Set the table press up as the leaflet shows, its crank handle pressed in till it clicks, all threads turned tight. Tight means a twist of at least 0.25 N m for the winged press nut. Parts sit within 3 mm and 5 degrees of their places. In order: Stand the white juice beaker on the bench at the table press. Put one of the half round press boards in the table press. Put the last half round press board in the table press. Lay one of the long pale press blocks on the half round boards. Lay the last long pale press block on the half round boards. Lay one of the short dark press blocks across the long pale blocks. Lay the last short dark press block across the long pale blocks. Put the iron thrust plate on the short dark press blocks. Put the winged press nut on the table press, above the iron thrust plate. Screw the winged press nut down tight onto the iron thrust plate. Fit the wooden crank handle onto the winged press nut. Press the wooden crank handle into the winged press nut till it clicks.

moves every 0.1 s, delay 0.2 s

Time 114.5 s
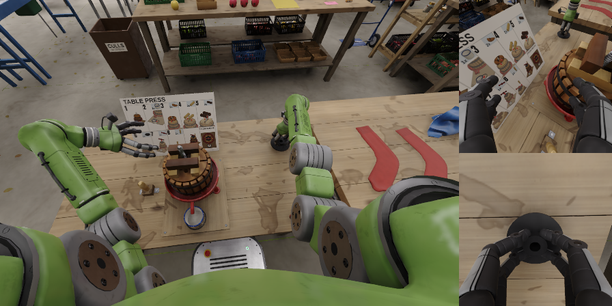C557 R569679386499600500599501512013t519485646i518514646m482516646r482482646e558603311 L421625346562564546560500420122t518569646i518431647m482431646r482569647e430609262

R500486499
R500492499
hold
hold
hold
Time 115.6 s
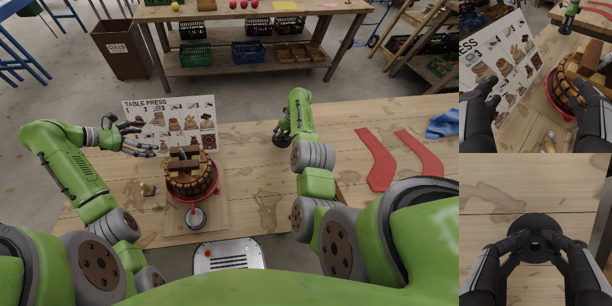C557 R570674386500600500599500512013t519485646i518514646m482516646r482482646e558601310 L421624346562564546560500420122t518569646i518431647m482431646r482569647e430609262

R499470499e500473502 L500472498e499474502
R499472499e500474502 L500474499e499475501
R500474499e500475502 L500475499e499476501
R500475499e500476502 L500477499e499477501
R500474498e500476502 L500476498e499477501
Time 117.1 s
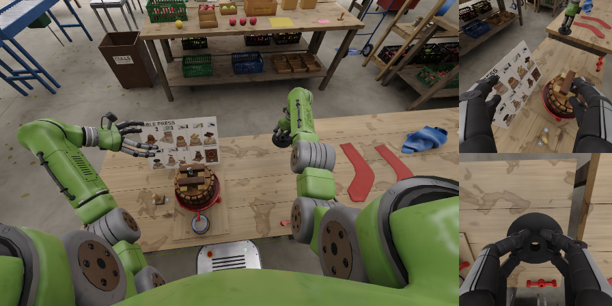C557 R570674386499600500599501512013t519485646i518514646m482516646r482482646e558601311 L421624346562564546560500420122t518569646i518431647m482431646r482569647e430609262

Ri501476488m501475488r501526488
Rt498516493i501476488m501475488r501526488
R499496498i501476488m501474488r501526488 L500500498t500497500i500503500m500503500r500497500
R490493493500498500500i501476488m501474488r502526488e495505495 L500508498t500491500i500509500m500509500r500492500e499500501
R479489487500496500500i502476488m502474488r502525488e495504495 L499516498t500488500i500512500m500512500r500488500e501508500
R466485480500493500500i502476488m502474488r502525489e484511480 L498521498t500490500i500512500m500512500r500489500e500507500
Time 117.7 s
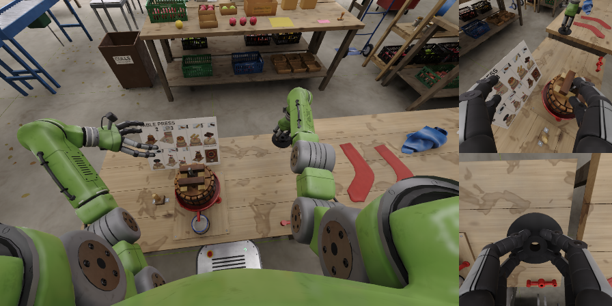C557 R569673386500600500599501512014t519485646i518514646m482516646r482482646e557601309 L421624346562564546560500420119t518567647i518433647m482433647r482567647e431609261

R456481476500490500500i502476488m502474488r502525489e489507487 L498520498t500493500i500512500m500512500r500489500e501512499
R451479472500488500500i502476488m502474488r502525489 L499513497t500495500i500512500m500512500r500489500
R450478472500489500500i502476488m502474488r502525489 Lt500495500i500512500m500512500r500489500
R451479472500489500500i502476488m502474488r502525489 Lt500494500i500512500m500512500r500489500
R452480473500489500500i502476488m502474488r502525489 Lt500492500i500512500m500512500r500488500
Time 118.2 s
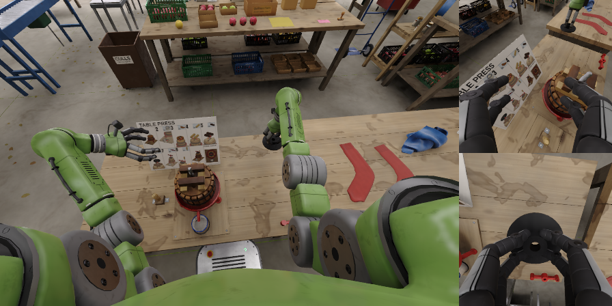C557 R550666376500600500596500527014t519485646i518514646m482516646r482482646e548604296 L421633346562564546560500420086t518553647i518452647m482452647r482549647e431612261

R452481473499489500500i502476488m502474488r502525488 Lt500491500i500512500m500512500r500488500
R451480473499489501500i502476488m502474488r502526488 Lt500491500i500512500m500512500r500488500
R451480473499488501500i502476488m502474488r502525489 L500499499t500491500i500505500m500505500r500490500
R451480472499488501500i502476488m502474488r502525489 Lt500489500i500505500m500505500r500495500
R451481472499489500500i502476488m502474488r502525488 Lt500488500i500503500m500503500r500496500
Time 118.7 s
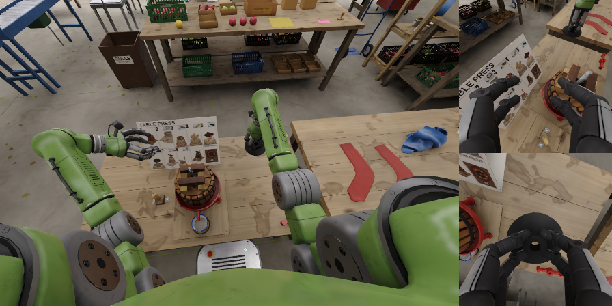C557 R526656363500600501589500545014t519485646i518514646m482516646r482482646e540602286 L421633346562564546560500420056t518541647i518469647m482469647r482532647e431613261

R451481472499489500500i502476488m502474488r502525488 Lt500498500i500506499m500505499r500495499
R451481473500489500500i502476488m502474488r502526488 Lt500497499i500510498m500510498r500490498
R451481473500489501500i502476488m502474487r502525488 Lt500497500i500501500m500501500r500499500
R451482473499489501500i502476488m502474488r502525489 Lt500495499i500502499m500502499r500497499
R451482472499489501500i502476488m502474488r502525489 Lt500497500i500495501m500496501r500505501
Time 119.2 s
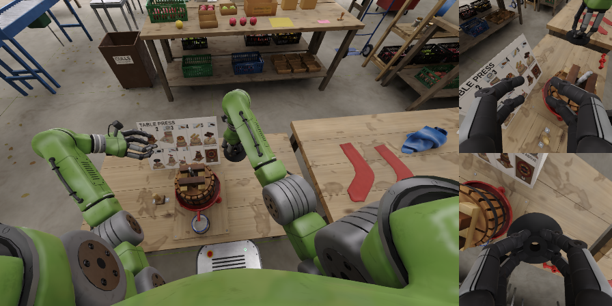C557 R501648349501600501579499562014t519485646i518514646m482516646r482482646e533599280 L421633346562564546560500420037t518531646i518477646m482477645r482523646e431612261

R451482472500489500500i502476488m502474488r502526488
R452481472500489500500i502476488m502474487r502526488
R452482473499489501500i502476488m502474487r502526488
R453483473499489501500i502476488m502474487r502525488
R460488477500491501500i502476488m502474487r502525488
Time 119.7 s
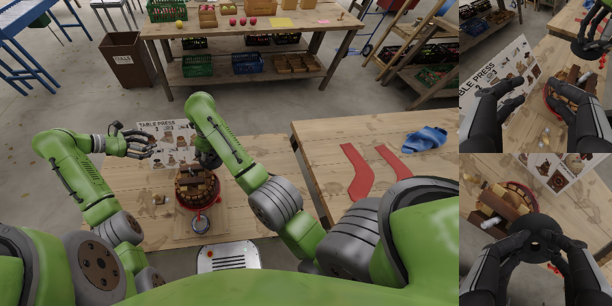C557 R476639336501600501565499576014t519485646i518514646m482516646r482482646e524595278 L421633346562564546560500420038t518527646i518473647m482474646r482527647e432613261

R470494482500493501500i502476488m502474487r502525488
R484501489i502476488m502474488r502526488
R495503495500498501500i502476488m502474488r502526488
Ri502476488m502474487r502526488
R502500499i502476488m502474487r502525488
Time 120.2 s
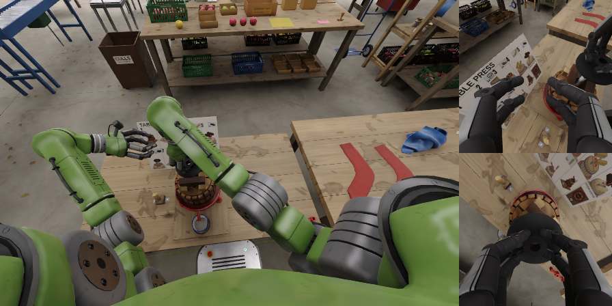C557 R460637327500600500556500583014t519485646i518514646m482516646r482482646e518593278 L421633346562564546560500420038t518527646i518473647m482474646r482527647e432613261

Ri502476488m502474487r502525488
Ri502476488m502474487r502526488
Ri502476488m502474487r502526488
R501497499i502476488m502474487r502526488
Ri502476488m502474487r502526488
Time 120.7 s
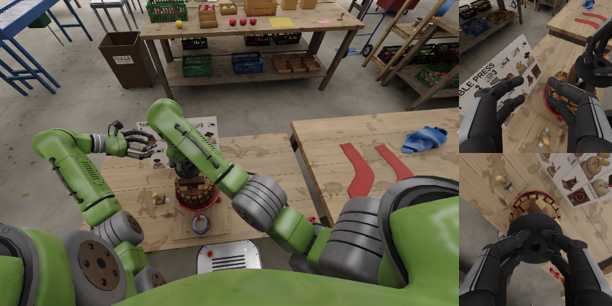C557 R460638327500600500555500583014t519485646i518514646m482516646r482482646e518593278 L421633346562564546560500420038t518527646i518473647m482474646r482527647e432613261

Ri502476488m502474487r502526488
R503497499i502476488m502474487r502526488 L502498499
Ri502476488m502474487r502526488
Ri502476488m502474487r502526488 L502498498
R502498498i502476488m502474487r502526488
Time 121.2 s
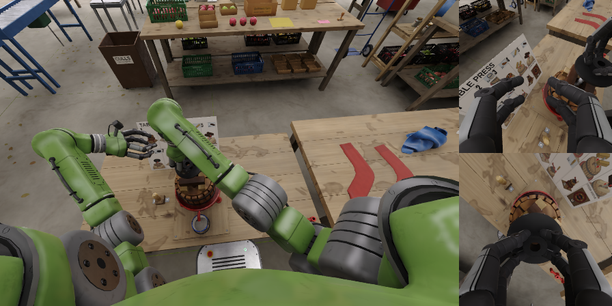C557 R460638327500600500555500583014t519485646i518514646m482516646r482482646e518593278 L421633346562564546560500420038t518527646i518473647m482474646r482527647e432612261

Ri502476488m502474487r502526488
Ri502476488m502474487r502526488
R501501499i502476488m502474487r502526488
R501506499i502476488m502474487r502526488
R501509499i502476488m502474487r502526488e498511501 Le499499501
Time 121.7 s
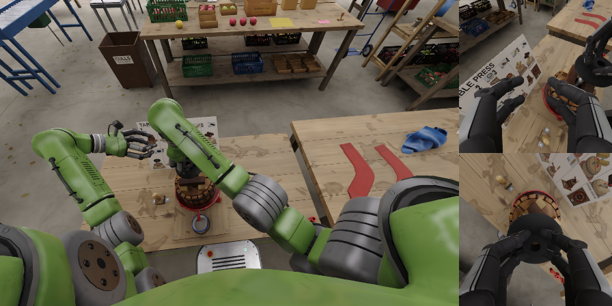C557 R460638327500600500555500583014t519485646i518514646m482516646r482482646e518593278 L421633346562564546560500420038t518527646i518473647m482474646r482527647e432612261

R501509499i502476488m502474487r502526488
R501510498i502476488m502474487r502526488
R501511498i502476488m502474487r502526488
R502515498i502476488m502474487r502526488
R501516499i502476488m502474487r502526488
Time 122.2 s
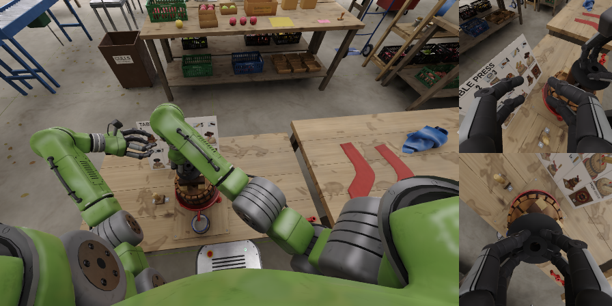C557 R460644327500600500555500583014t519485646i518514646m482516646r482482646e518598277 L421632346562564546560500420038t518527646i518473647m482474646r482527647e432611261

R502516499i502476488m502474487r502526488
R501512499i502476488m502474487r502526488
R501508499i502476488m502474487r502526488
R501503499i502476488m502474487r502526488
R501501499i502476488m502474487r502526488
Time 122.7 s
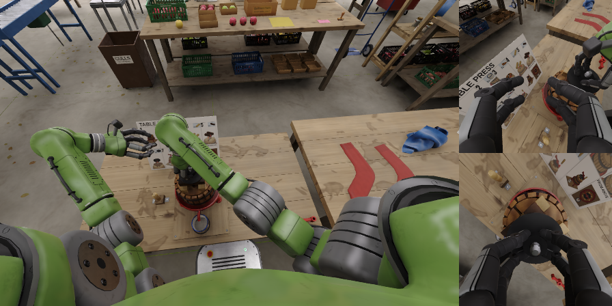C557 R460652327500600500555500583014t519485646i518514646m482516646r482482646e518602277 L421632346562564546560500420038t518527646i518473647m482474646r482527647e432611261

Ri502476488m502474487r502525488
Ri502476488m502474487r502525488
Ri502476488m502474487r502526488
Ri502476488m502474488r502525489
Ri502476488m502474488r502525489
Ri502476488m502474487r502525488
Ri502476488m502474487r502525488
Ri502476488m502474487r502525488
Ri502476488m502474488r502525489
Ri502476488m502474488r502525489
Ri502476488m502474487r502525488
R502500499t499508497i501487495m501486495r501513495
R502501499t500499500i500499500m500499500r500501500
Ri500501500m500501500r500499500
Rt500499500i500501500m500502500r500499500
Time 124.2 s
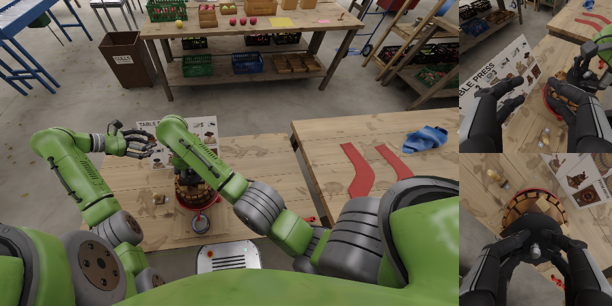C557 R460652327500600500555500583015t519484646i518515646m482516646r482482646e519602277 L421632346562564546560500420038t518527646i518473647m482474646r482527647e432611261

Rt500499500i500502500m500502500r500499500
Rt500498500i500502500m500502500r500498500
Rt499490500i500511500m500509500r500491500
Rt499485500i500517500m500515500r500485500
Rt499484500i500518500m500515500r500484500
Rt500490500i500514500m500512500r500487500
Rt500499500m500508500r500491500
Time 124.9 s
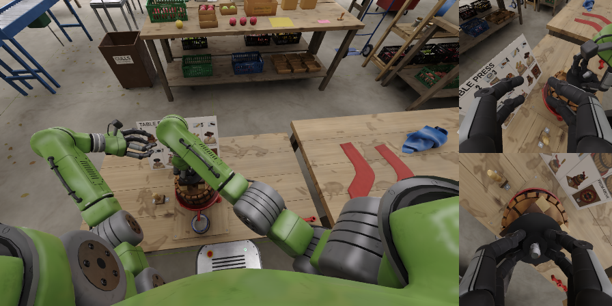C557 R460652327500600500555500583041t518471646i518527646m482528646r482471646e518602277 L421632346562564546560500420038t518527646i518473647m482474646r482527647e432611261

Rt500504500
Ri500502500m500502500r500497501
Rt500501500i500502500
Rt500501501i500496501m500496501r500504501
Rt500501500
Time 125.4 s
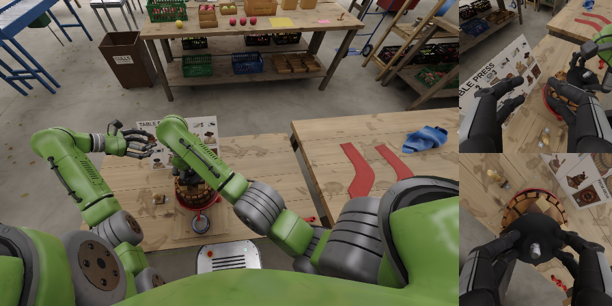C557 R460652327500600500555500583053t518468647i518538646m482536646r482462646e518602277 L421632346562564546560500420038t518527646i518473647m482474646r482527647e432611261

Ri500495500m500495500r500505500
Ri500495500m500496500r500505500
Rr500505500
Ri500499500m500499500r500502500
Rt500508498i500489498m500489498r500511498
Rt500514497i500481495m500481495r500519496
Rt500498500i500501500m500501500r500502500
Rt500493502r500495502
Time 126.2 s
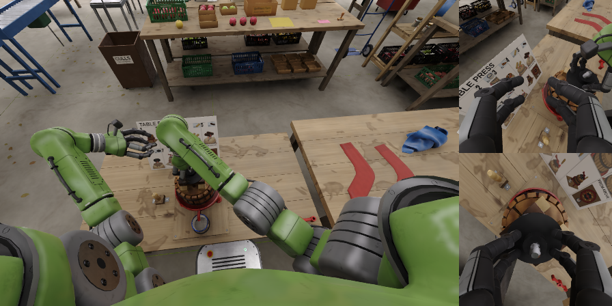C557 R460652327500600500555500583037t518474645i518527646m482527646r482471646e518602277 L421632346562564546560500420038t518527646i518473647m482474646r482527647e432611261

R501493498t500489503i500511503
R501483498t500493501m500506501r500494501
R502468499500499500500t500498500
R504454500500496500500t500501500m500500501r500499500e497477504
R516462501500494500500e503489502 Le500498500
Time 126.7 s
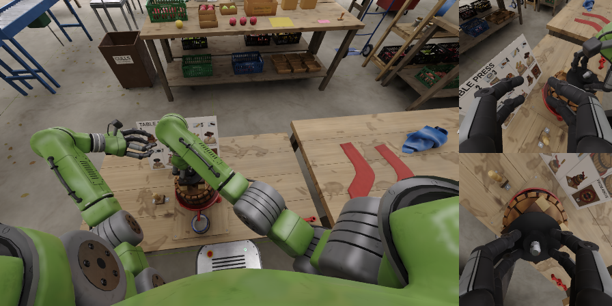C557 R460648327500600500555500584047t518468647i518530647m482531646r482470647e518599277 L421632346562564546560500420038t518527646i518473647m482474646r482527647e432611261

R534488503500493499500m500499500
R549513505500493499500
R553523505499493500500
R552527505499493500500
R550528505500493499500
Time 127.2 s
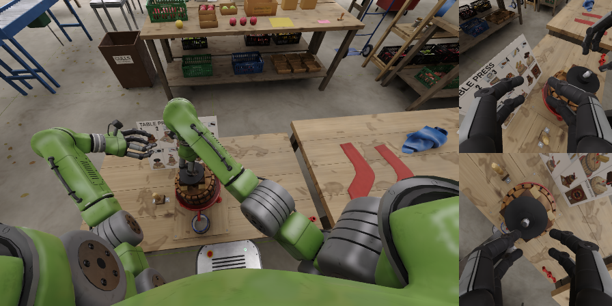C557 R474640329500600501546499589046t518469647i518531647m482530647r482469646e528601274 L421632346562564546560500420038t518527646i518473647m482474646r482527647e432611261

R549528505500493499500
R549528504500494499500
R550528504500494499500
R549527505500493499500
R550527505500493500500
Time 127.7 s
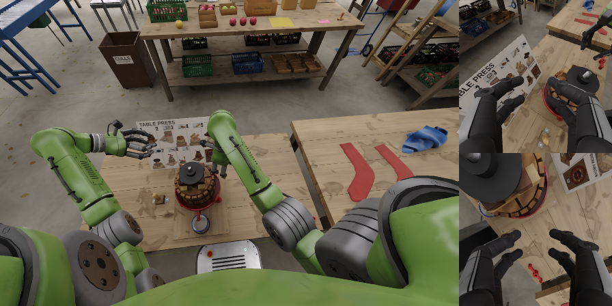C557 R499655332500600500535500594045t518469647i518531647m482530647r482469646e540612267 L421632346562564546560500420038t518527646i518473647m482474646r482527647e432611261

R550528505500493500500
R550528505501493499500
R549527505501493499500
R548527505500493499500
R549527505500493499500
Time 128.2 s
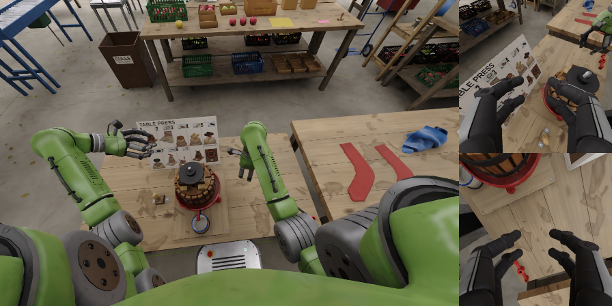C557 R524669335500600500523500597045t518469647i518531647m482530647r482469646e546621262 L421632346562564546560500420038t518527646i518473647m482474646r482527647e431611261

R549527505500493499500
R549527505501493500500
R549527505501493500500
R549527505501493499500
R549527505500493499500
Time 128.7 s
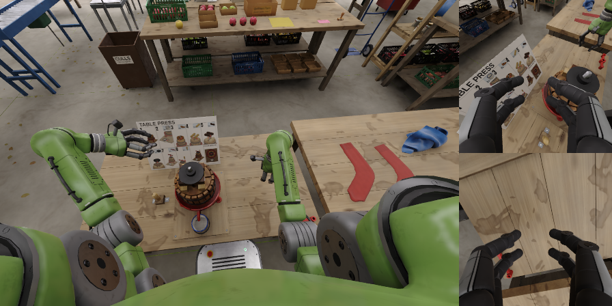C557 R549683338499600500511500599045t518469647i518531647m482530647r482469646e549628262 L421632346562564546560500420038t518527646i518473647m482474646r482527647e431611261

R549527506501494499500
R549527506501494499500
R549528505501493499500
R549527505500493499500
R549527506500493499500
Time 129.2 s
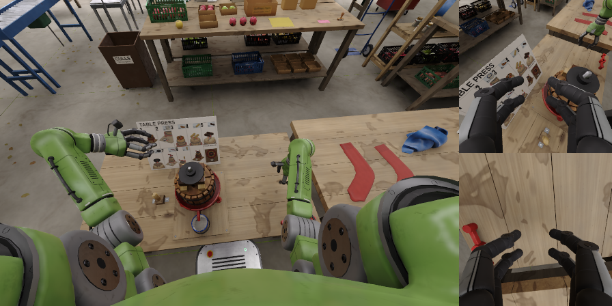C557 R574698341499600500500500600045t518469647i518531647m482530647r482469646e554632268 L421632346562564546560500420038t518527646i518473647m482474646r482527647e431611261

R544524506501494499500
R535519504501495499500
R522511502501496499500
R510504501
Re501511501
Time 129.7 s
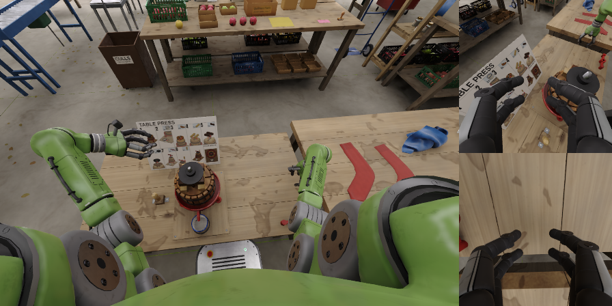C557 R595710344500600500489500599045t518469647i518531647m482530647r482469646e561633276 L421632346562564546560500420038t518527646i518473647m482474646r482527647e431611261

hold
Re500511500
hold
hold
hold
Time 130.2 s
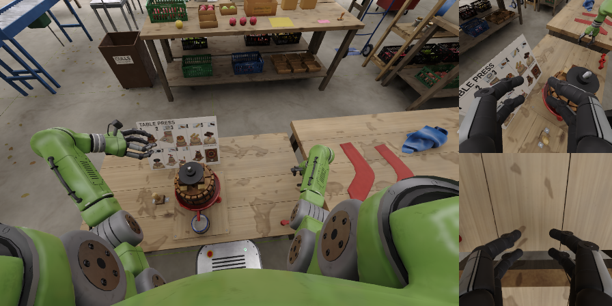C557 R596710344500600500488500599045t518469647i518531647m482530647r482469646e561634276 L421632346562564546560500420038t518527646i518473647m482474646r482527647e431611261

R498500500
hold
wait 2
B497501500
B488503500
B475508500
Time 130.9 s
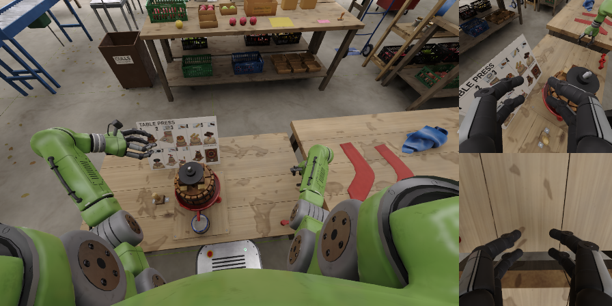C557 R596711344500600500488500599045t518469647i518531647m482530647r482469646e561634276 L421632346562564546560500420038t518527646i518473647m482474646r482527647e431611261

B461512501
B450515501
B442517501
B438519500
B438519501
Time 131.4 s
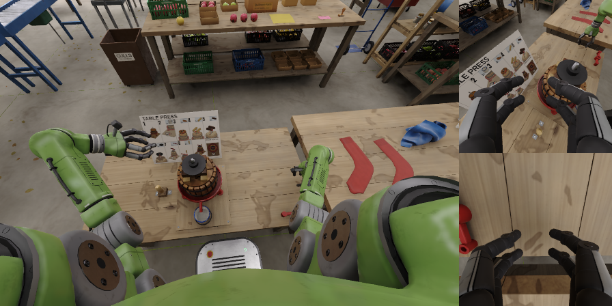C558 R596711343500600500488500599045t518469647i518531647m482530647r482469646e560634271 L421632344562564546560500420038t518527646i518473647m482474646r482527647e431611255

B443517501
B452514501
B464511500
R501502502 B477507500
B490503500
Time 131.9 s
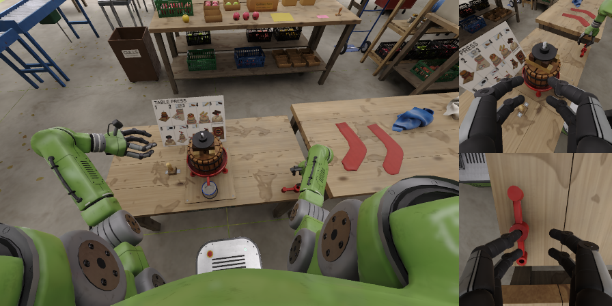C557 R596710346500600501488499599045t518469647i518531647m482530647r482469646e561634277 L421632347562564546560500420038t518527646i518473647m482474646r482527647e431611262

hold
hold
hold
hold
hold
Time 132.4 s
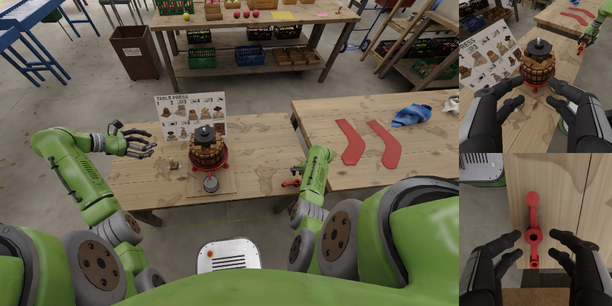C557 R596711344500600500488500599045t518469647i518531647m482530647r482469646e561634276 L421632346562564546560500420038t518527646i518473647m482474646r482527647e431611261

hold
hold
hold
hold
hold
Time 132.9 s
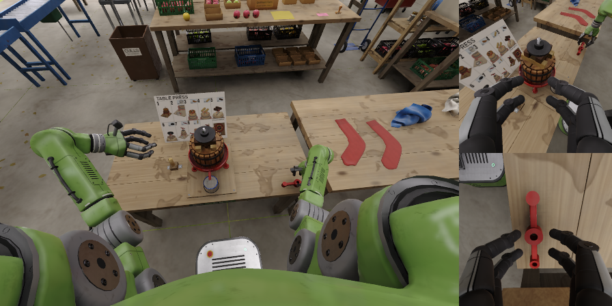C557 R596711345500600501488500599045t518469647i518531647m482530647r482469646e561634277 L421632346562564546560500420038t518527646i518473647m482474646r482527647e431611262

hold
hold
hold
hold
hold
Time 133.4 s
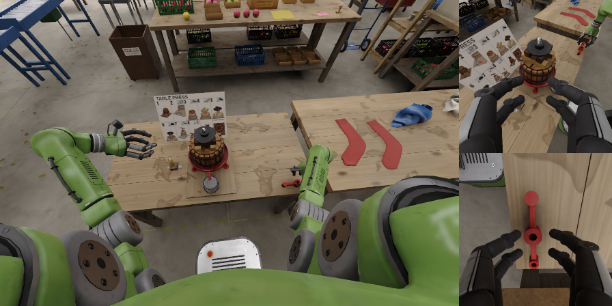C557 R596711344500600500488500599045t518469647i518531647m482530647r482469646e561634276 L421632346562564546560500420038t518527646i518473647m482474646r482527647e431611261

hold
R502500498t500506500i500494500m500495500r500505500e501494501 L499510504500497500500
R503500496500501500500 L498522509500494500500
R503506496t500506500i500494500m500495500r500505500 L497534513500491500500
R501513497t500506500i500494500m500495500r500505500 L496540516500489501500
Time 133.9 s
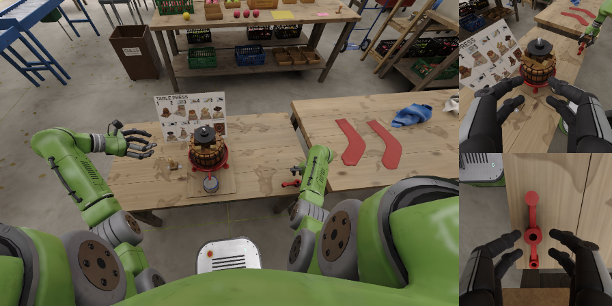C557 R596712344500600500488500599040t518472647i518528647m482528647r482471646e561633276 L420635347560564547562500421038t518527646i518473647m482474646r482527647e432614261

R501517499t500506500i500494500m500495500r500505500 L496543518500487501500
R500518499t500506500i500494500m500495500r500505500 L496543519500487501500
R500517499t500506500i500494500m500495500r500505500 L496544519500487501500
R500514499t500506500i500494500m500495500r500505500 L496543519500487501500
R500510500t500501499i500499499m500495500r500505500 L496544518500487501500
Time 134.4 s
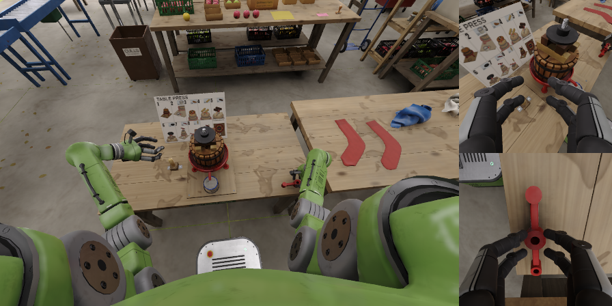C557 R597719343500600500489500599022t518481647i518520647m482521647r482479646e562634278 L418656357550565557575499434038t518527646i518473647m482474646r482527647e434623260

R501507500t500503499i500498499m500499500r500501500 L496543519500487501500
Rt500510497i500489496m500491497r500509497 L497545518500487501500
Rt500517494i500479492m500482492r500519492 L498544517500487501500
Rt500521491i500472487m500475488r500525488 L499540512500490501500
L499533507501493501500
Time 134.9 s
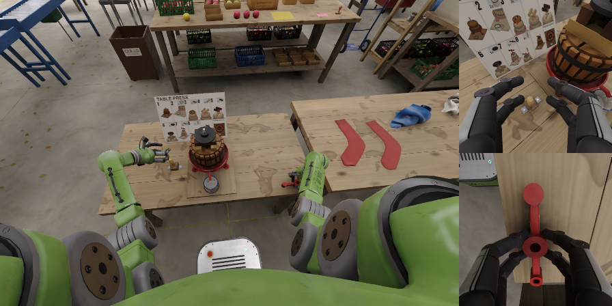C557 R597723343500600500489500599018t519483647i518517646m482517646r482483646e563635279 L416679367537566566588499452038t518527646i518473647m482474646r482527647e436629262

R500499499i500474488 L499523502
R500497499 L500513500500498500500
R500491500t499519491 L501505499
R499483500500500500500t499517492i500477490m500479491r500520491
R493473502500498500500t499519492i500474488m500477490r500523490
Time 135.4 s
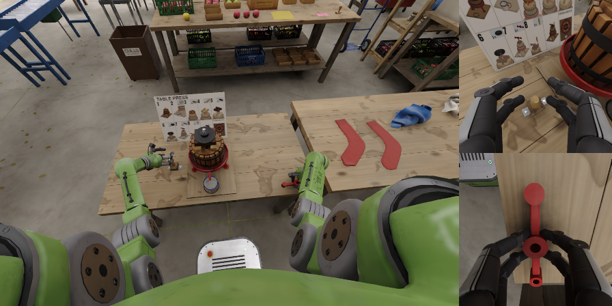C557 R597723343500600500489500599015t520485647i518516646m482516646r482484645e562635278 L415692370531566569591500460038t518527646i518473647m482474646r482527647e435631263

R483467504500496500500t499519491
R470463507500495500500
R460462510500494500500
R455464513500493500500 L499500499
R453467514500493500500
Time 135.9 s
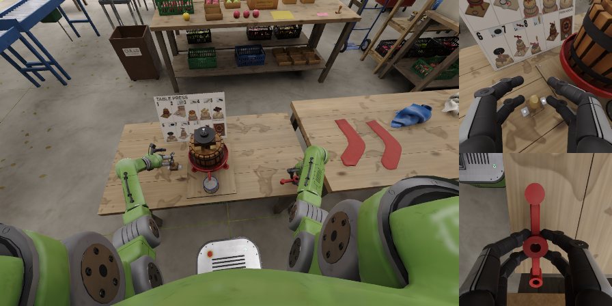C557 R588709345500600500483500599015t520485646i518516646m482516646r482484646e557633275 L415692370530566569592500460038t518527646i518473647m482474646r482527647e435631263

R452468513500493501500
R451468513500493501500
R451469513500493501500
R451469513500493500500e489493512 Le500499501
R451469513500493501500
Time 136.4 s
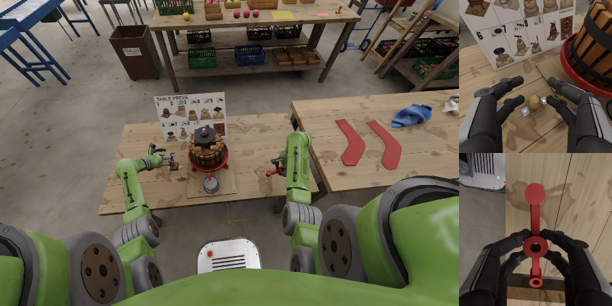C557 R564693352501600500471500596015t520485646i518516646m482516646r482484646e551629276 L415692370530566569592500460038t518527646i518473647m482474646r482527647e436631263

R451468514500493501500
R452468514500493501500t498519491i501473487m501477489r501523489
R452468513500493500500i501473487m501477489r501523489
R451468513500493501500i501473488m501477489r501523490
R451468513500493501500i501473488m501476489r501522490
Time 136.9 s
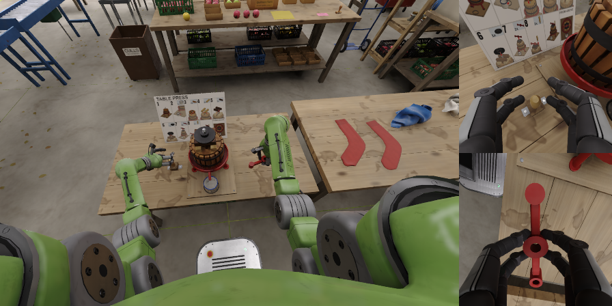C557 R540678359500600500460500592015t519485647i518516646m482516646r482484646e545623282 L415692370530566569592500460038t518527646i518473647m482474646r482527647e436631263

R452468513500493501500i501473488m501476489r501522490
R453468512500493500500i501473487m501476489r501522490
R453468513500494500500i501473487m501476489r501522490
R452469512500494501500i501473487m501476489r501522490
R452468512500493501500i501473487m501476489r501522490e476478524 Le499499501
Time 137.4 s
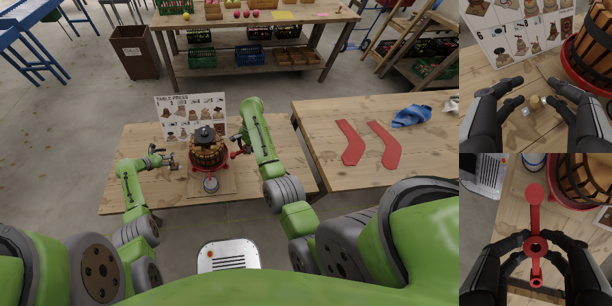C557 R515663365501600500449500586015t519485647i518516647m482516646r482484646e535612293 L415692370530566569592500460038t518527646i518473647m482474646r482527647e436631263

R453468512500493501500i501473487m501476489r501522490
R453468513501493501500i501473487m501476489r501522490
R453468513501493501500i501473487m502476489r502522490
R453468512501493500500i502473487m502476489r502522490
R454469511500493500500i502473487m502476489r502522490
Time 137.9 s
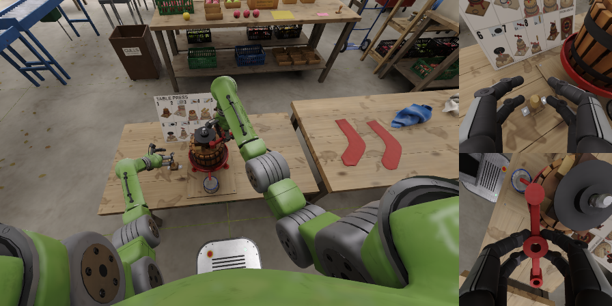C557 R491648372500600500439500579015t519485647i518516647m482516646r482484646e522599304 L415692370530566569592500460038t518527646i518473647m482474646r482527647e436631262

R460476510500494501500i502473487m502476489r502522490
R470484508501496501500i502473487m502476489r502522490
R484494504501498501500i502473487m502476489r502522490
R495500501i502473487m502476489r502522490
R501502499i502473487m502476489r502522490
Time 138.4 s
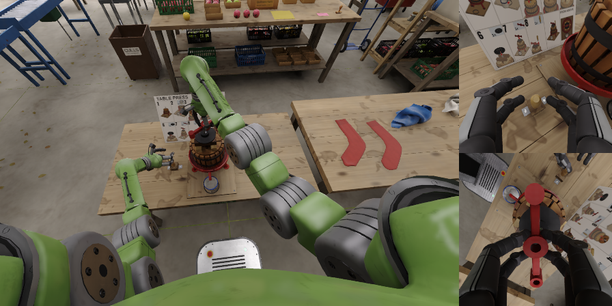C557 R471638377501600500432501573015t519485647i518516647m482516646r482484646e511586312 L416692369530566569592500460038t518527646i518473647m482474646r482527647e437631262

Ri502473487m502476489r502522490
Ri502473487m502476489r502522490
Ri502473487m502476489r502522490
Ri502473487m502476489r502522490
Ri502473487m502476489r502522490
